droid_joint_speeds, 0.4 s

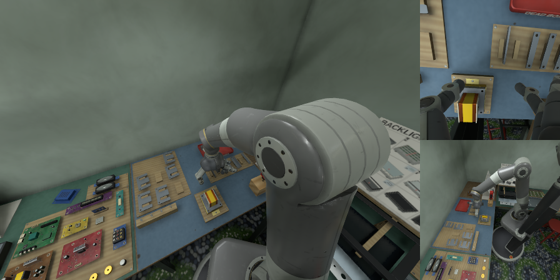R joints -43 13 -10 121 -13 54 70, 427 241 93, 2 -2 -100, 62 -78 3, 103, tips 0 -64 176, 30 123 159, 0 62 178, -30 122 159. Torso joints 666. Base. Camera 21 173 734, 72 14 -68, 20 -98 0

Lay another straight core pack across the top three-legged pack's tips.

[0.40, 0.26, 0.31, -0.24, 0.00, -0.08, -1.83, 0.32, 0.000, 0.000, 0.000, 0.000, 0.000, 0.000, 0.000, 0.000, 0.000, 0.000, 0.000, 0.000, 0.000, 0.000, 0.000, 0.000]
